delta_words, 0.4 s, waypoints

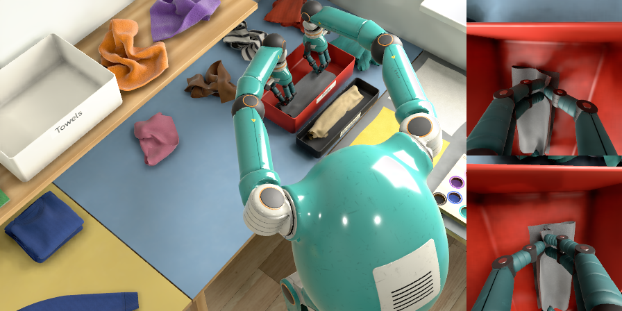R 235 1577 1465, 14 98 -13, 74 -19 -64, 0, tips 0 -8 144, 12 8 146, -12 8 146. L 109 1577 1323, 15 98 -12, -74 19 64, 0, tips 0 8 143, 12 -7 145, -12 -7 145. Base. Camera 1614, -3 82 57, 100 4 0

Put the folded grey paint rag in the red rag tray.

R down 1 away 1 tipaway 0t500507497i500494498m500494498 L left 1 down 1 away 1 tipaway 0t500494498i500504498m500505498
